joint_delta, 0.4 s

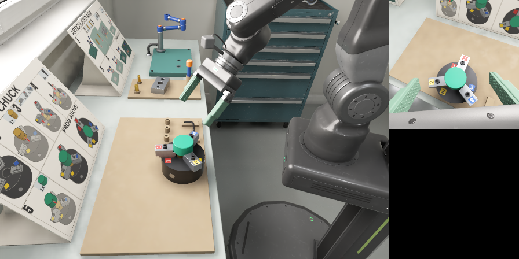R joints -16 14 114 52 26 104, 432 147 217, 43 48 -77, 75 -66 0, 110. Torso joints 471. Base. Camera 275 678 602, 22 -74 -64, -95 -31 4

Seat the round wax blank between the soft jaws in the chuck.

done
